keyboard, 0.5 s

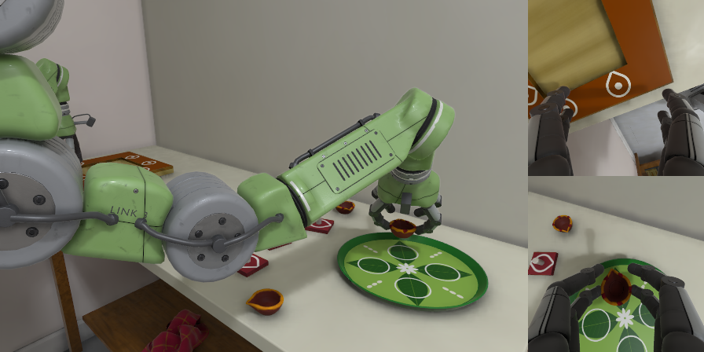R 256 288 630, 22 80 56, 93 1 -37, 33, tips 18 -24 147, 18 24 146, -18 28 147, -18 -27 147. L -566 293 1026, 2 100 4, 34 3 -94, 126, tips 18 74 147, 18 -74 147, -18 -74 147, -18 74 147. Base. Camera 360, 0 31 95, 100 1 0

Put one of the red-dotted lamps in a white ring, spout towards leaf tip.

R> d2 f2 middle 0 -4 -2 ring 0 4 -1
